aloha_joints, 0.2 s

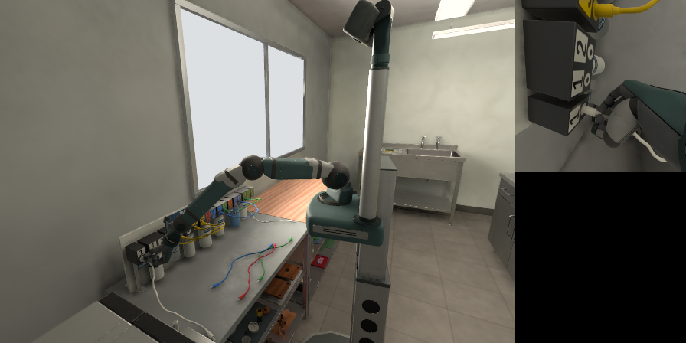R joints -28 75 57 10 159, 764 375 176, 72 63 -29, -6 -36 -93, 0, tips 17 39 106, 19 56 107, 6 45 62. Torso joints 794. Base. Camera -5 1002 768, 37 -90 -25, -93 -37 -4
[-0.493, 1.304, 1.001, 0.182, 2.774, 0.00, 0.017, 0.039, 0.106, 0.019, 0.056, 0.107, 0.006, 0.045, 0.062, 0.794, 0.000, 0.000, 0.000]

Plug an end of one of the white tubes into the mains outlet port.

[-0.494, 1.304, 1.003, 0.179, 2.772, 0.00, 0.019, 0.042, 0.102, 0.020, 0.053, 0.103, 0.006, 0.043, 0.068, 0.794, 0.000, 0.000, 0.000]
